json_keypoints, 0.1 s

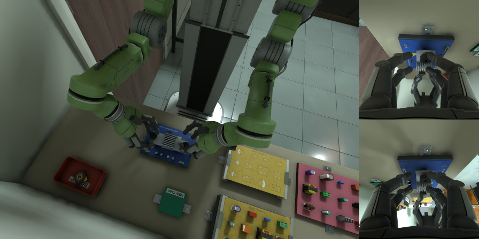R 451 -105 63, -1 54 -84, -100 0 1, 29, tips 19 -21 146, 18 24 146, -18 23 146, -18 -23 147. L 421 23 64, 0 -54 -84, 100 0 0, 29, tips 19 23 147, 18 -22 146, -18 -22 147, -18 23 147. Base. Camera 625 22 658, -41 -8 -91, -30 95 5
{"right": {"points": [451.4, -169.5, 164.1, 475.0, -105.0, 62.7, 426.2, -105.2, 63.0], "thumb": [18.5, -21.1, 146.0], "index": [18.4, 23.7, 146.0], "middle": [-18.4, 22.6, 146.3], "ring": [-18.4, -22.9, 146.7]}, "left": {"points": [420.4, 88.0, 164.8, 445.1, 23.0, 64.0, 396.1, 22.9, 63.9], "thumb": [18.8, 23.4, 146.8], "index": [18.4, -21.7, 146.0], "middle": [-18.4, -22.3, 146.5], "ring": [-18.4, 23.2, 146.7]}, "base": [0.0, 0.0, 0.000]}

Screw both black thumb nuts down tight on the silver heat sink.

{"right": {"points": [437.9, -135.7, 163.9, 462.5, -70.3, 63.3, 413.1, -70.1, 63.4], "thumb": [18.5, -23.1, 147.0], "index": [18.4, 22.1, 146.9], "middle": [-18.4, 22.3, 146.8], "ring": [-18.4, -22.3, 146.7]}, "left": {"points": [435.0, 57.1, 165.0, 458.6, -8.4, 64.4, 410.2, -8.2, 64.5], "thumb": [18.4, 22.4, 146.8], "index": [18.4, -22.7, 147.0], "middle": [-18.4, -22.3, 146.6]}, "base": [0.0, 0.0, 0.001]}
